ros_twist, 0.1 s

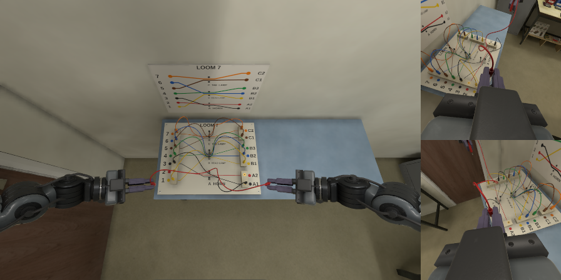R 288 -201 273, 15 85 -50, 98 -17 0, 10. L 288 201 272, 15 -85 -50, -99 -17 0, 10. Base. Head 0 69. Camera 216 0 859, 36 0 -93, 0 -100 0

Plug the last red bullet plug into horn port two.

right_twist: {linear: {x: 0.000, y: 0.000, z: 0.000}, angular: {x: 0.00, y: 0.00, z: 0.00}}
right_gripper: {position: 0.000}
left_twist: {linear: {x: 0.000, y: 0.000, z: 0.000}, angular: {x: 0.00, y: 0.00, z: 0.00}}
left_gripper: {position: 0.000}
cmd_vel: {linear: {x: 0.000, y: 0.000}, angular: {z: 0.00}}
head: {pan: 0.00, tilt: 0.00}
